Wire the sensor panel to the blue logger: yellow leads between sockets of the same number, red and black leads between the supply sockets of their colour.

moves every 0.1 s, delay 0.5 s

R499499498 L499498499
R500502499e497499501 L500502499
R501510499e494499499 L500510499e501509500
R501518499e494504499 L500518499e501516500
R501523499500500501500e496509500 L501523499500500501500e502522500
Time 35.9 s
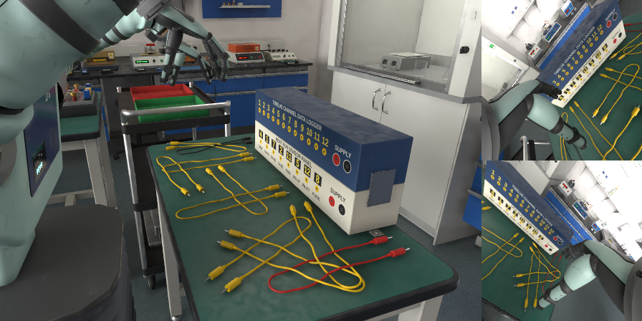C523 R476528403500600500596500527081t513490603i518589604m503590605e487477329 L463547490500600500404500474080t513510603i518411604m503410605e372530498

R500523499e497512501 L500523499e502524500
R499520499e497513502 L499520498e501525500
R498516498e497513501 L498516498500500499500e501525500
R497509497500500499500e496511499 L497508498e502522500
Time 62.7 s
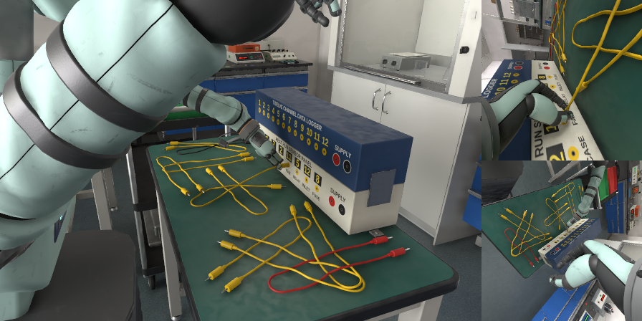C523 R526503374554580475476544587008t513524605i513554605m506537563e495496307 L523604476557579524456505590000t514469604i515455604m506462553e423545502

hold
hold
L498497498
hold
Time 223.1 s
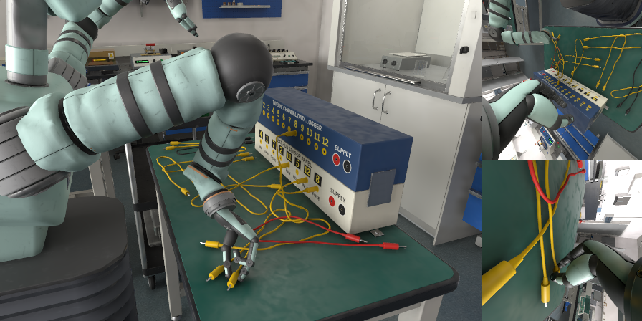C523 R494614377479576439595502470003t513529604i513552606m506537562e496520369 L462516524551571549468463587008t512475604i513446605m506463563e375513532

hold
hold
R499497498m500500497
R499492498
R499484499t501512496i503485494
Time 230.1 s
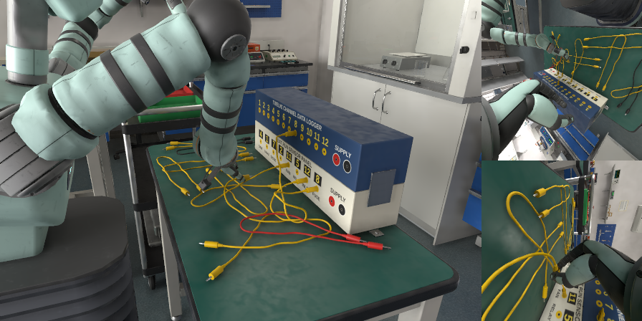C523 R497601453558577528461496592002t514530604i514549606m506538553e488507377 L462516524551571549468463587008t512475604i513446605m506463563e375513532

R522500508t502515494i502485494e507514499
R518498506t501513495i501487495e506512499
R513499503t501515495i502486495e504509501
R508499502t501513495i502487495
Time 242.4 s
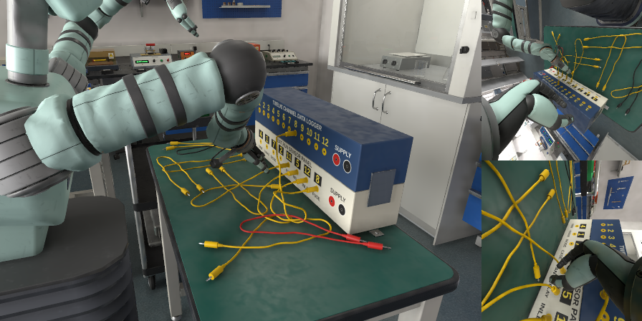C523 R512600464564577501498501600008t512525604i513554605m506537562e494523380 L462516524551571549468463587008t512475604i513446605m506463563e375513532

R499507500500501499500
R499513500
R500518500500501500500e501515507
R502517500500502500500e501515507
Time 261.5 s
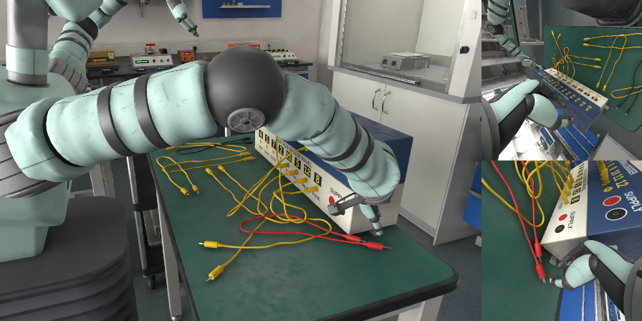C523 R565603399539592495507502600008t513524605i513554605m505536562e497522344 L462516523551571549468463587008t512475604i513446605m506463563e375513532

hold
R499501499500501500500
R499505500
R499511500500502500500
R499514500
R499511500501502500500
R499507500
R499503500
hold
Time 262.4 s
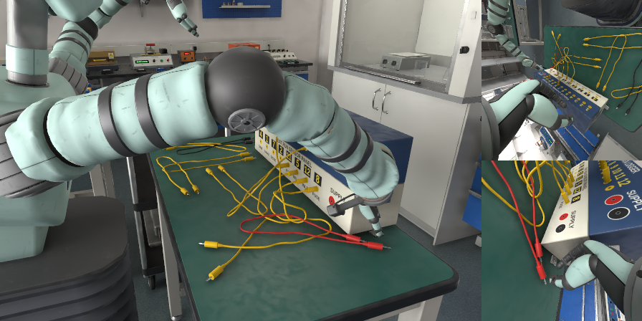C523 R565604399539592495508502600008t513524605i513554605m505536562e497522344 L462516523551571549468463587008t512475604i513446605m506463563e375513532

hold
hold
R499501499
R499503499
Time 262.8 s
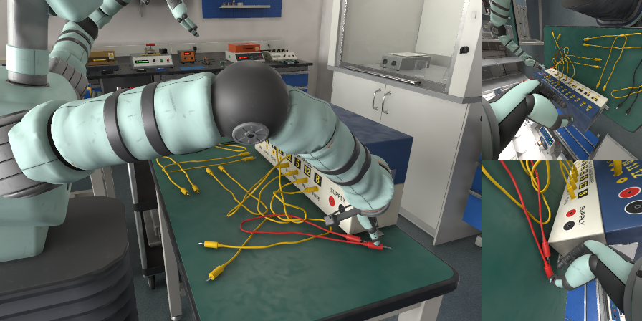C523 R565610399538592494511502599008t513524605i513554605m505536562e498526345 L462516523551571549468463587008t512475604i513446605m506463563e375513532

R499505499
R499507499
R499505499
R499502499
R499500499
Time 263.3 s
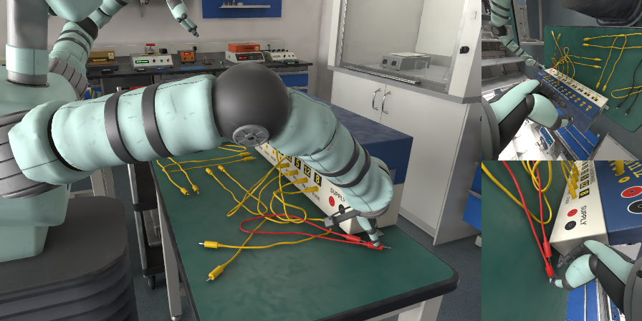C523 R565611399538592494511502599008t513524605i513554605m505536562e498527345 L462516523551571549468463587008t512475604i513446605m506463563e375513532

Ri500501500
hold
Rt500501500
Rt500503500i500499501
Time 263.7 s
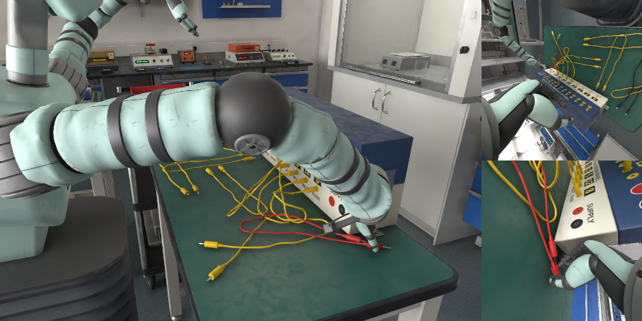C523 R565614399538592494511502599008t513524605i513553605m505536562e499529345 L462516523551571549468463587008t512475604i513446605m506463563e375513532

Rt500505500i500497501
Rt500506500i500496500
R500501499t500505500i501494500
Rt500501500
Rt501506498i501492498m500500499
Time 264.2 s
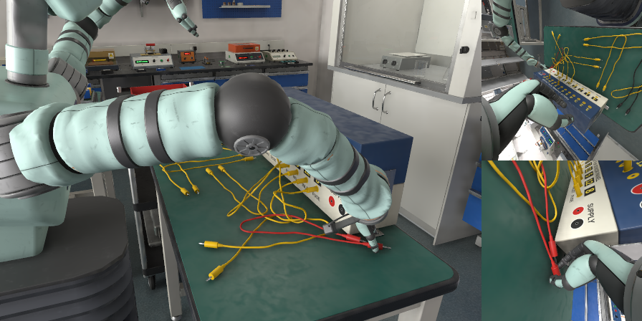C523 R565614399539592494511502599008t512524605i513554605m505536562e499529345 L462516523551571549468463587008t512475604i513446605m506463563e375513532

Rt501513495i502487495m500500497
Rt502517493i503483492
Ri503483493m500500497
Rt502516494i503482493m500500497
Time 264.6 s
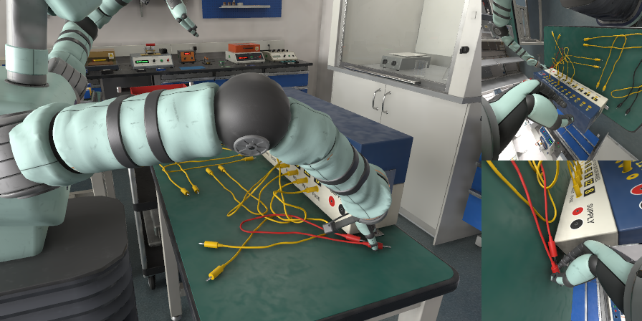C523 R565613400539592495511501599003t512529605i513551606m505536562e499529345 L462516524551571549468463587008t512475604i513446605m506463563e375513532

hold
Rm500500497
hold
R499500498
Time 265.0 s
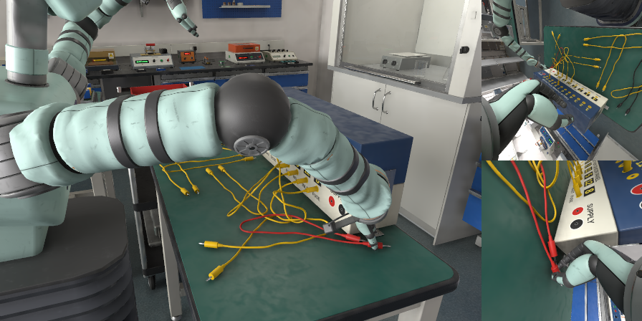C523 R565614400539592495511501599000t512530604i513550605m506537560e499529345 L462516524551571549468463587008t512475604i513446605m506463563e375513532

R499497498m500500498
R499493498
R499484499t502514495i503485494m500500498
R497478498t502509498i502490497m500501498
R492476496500499500500t501507498i501491497
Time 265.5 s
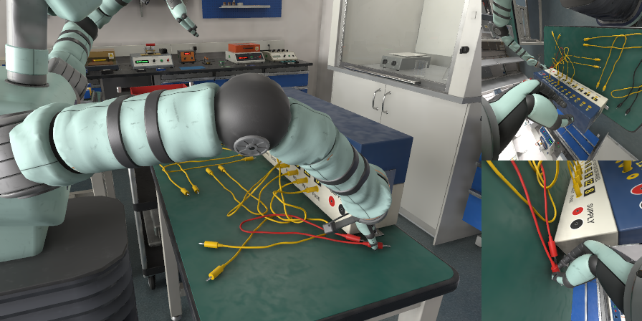C523 R565614400539592495511501599000t512531604i513550606m506537556e499529345 L462516524551571549468463587008t512475604i513446605m506463563e375513532

R485477494500497500500t502508498
R476480492501494500500t502509497i501491497
R467485491502492500500
R463490496502489500500t502511497i502489497
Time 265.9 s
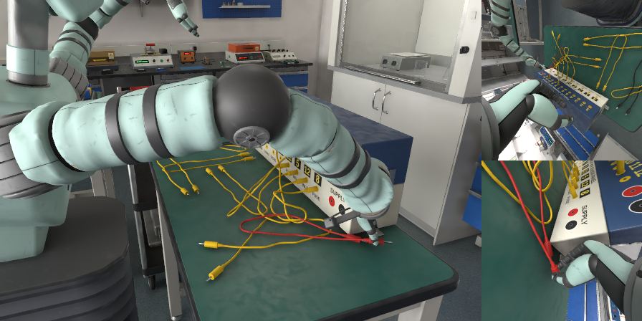C523 R565609399538592494511502599001t512530604i513550606m506537554e498526344 L462516523551571549468463587008t512475604i513446605m506463563e375513532

R462493504502487500500t502512496i502488496
R466497514502486501500t502514495i502486495
R472500521502485501500t502515495i502484494
R479502526502486501500t502514496i503486495
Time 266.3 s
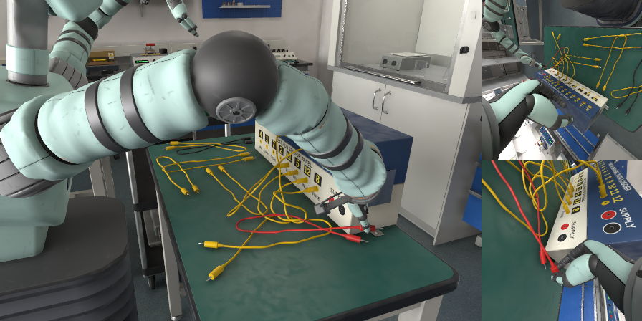C523 R557601397539592498504500600002t513529605i513550606m506538553e495518339 L462516524551571549468463587008t512475604i513446605m506463563e375513532

R485503528502488501500t502512496i502488495
R490504527501491501500t501508497i501492497
R493504525501493500500
R496503522501496500500
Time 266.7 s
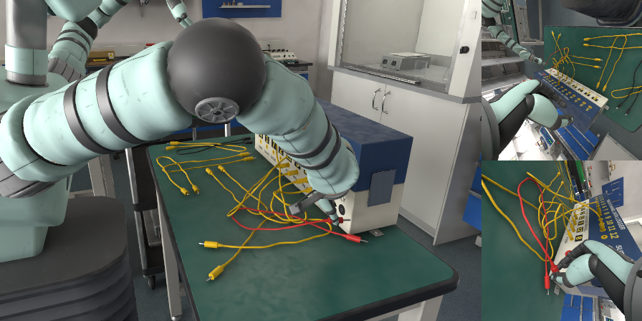C523 R541599401539592508485498599001t513530604i513550606m506538553e491515331 L462516523551571549468463587008t512475604i513446605m506463563e375513532

R499503518t502509497i502491497
R500502512i501492498
R500501507m500500501
Rt502508498
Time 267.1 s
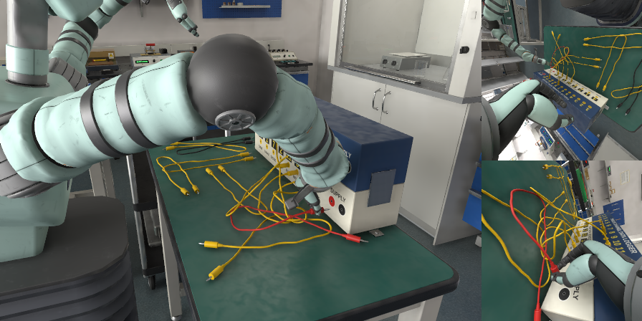C523 R536601414536592516469496595002t513529605i513550605m506538553e494518336 L462516523551571549468463587008t512475604i513446605m506463563e375513532

hold
hold
hold
hold
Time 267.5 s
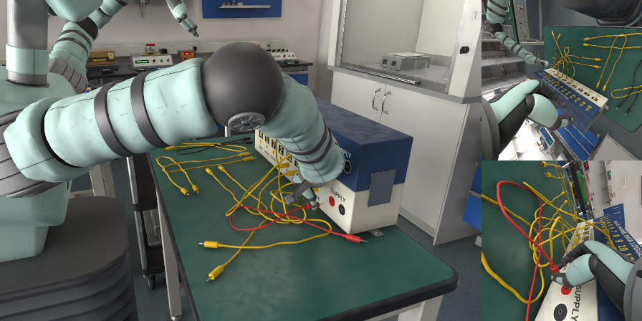C523 R536603421535592517467495594002t513529604i513550606m506538553e496521342 L462516523551571549468463587008t512475604i513446605m506463563e375513532

hold
hold
hold
R499498500
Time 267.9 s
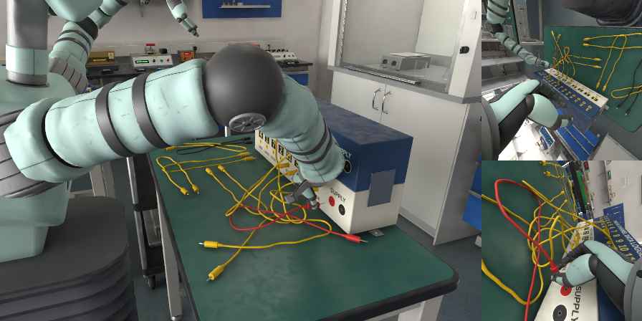C523 R536603422535592517467495594002t513529605i513550606m506538553e497521343 L462516523551571549468463587008t512475604i513446605m506463563e375513532

hold
R500499499500499500500
R502499500500497500500
R505498501500495500500
R507497501500494500500
R508498502500494500500
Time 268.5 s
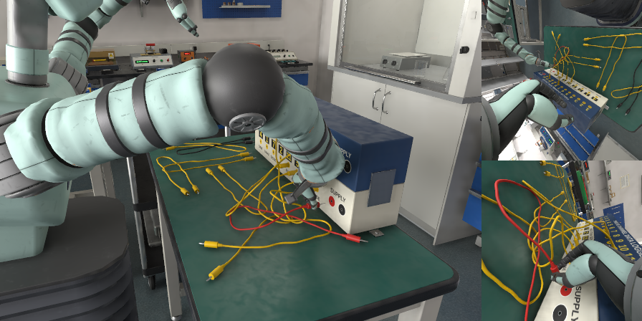C523 R536603422535592517467495594002t513529605i513550606m506538554e497521343 L462516523551571549468463587008t512475604i513446605m506463563e375513532

R508498502
R506498501501499499500t502510497i502490497
R503498501t501508497i501492497
R502498501500500500500
